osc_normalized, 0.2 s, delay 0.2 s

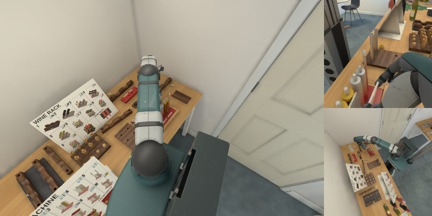R 260 -455 179, -60 6 -79, 25 96 -12, 24, tips 15 19 124, 15 73 125, 6 44 64. Base. Head -65 55. Camera -30 107 940, 24 -52 -82, -91 -42 0

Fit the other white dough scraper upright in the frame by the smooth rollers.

[0.013, 0.058, -0.014, -0.007, -0.003, 0.021, 0.80, 0.000, 0.000, 0.000, 0.000, 0.000, 0.000, 0.000, 0.000, 0.000, 0.000, 0.000, 0.000, 0.000, 0.000]
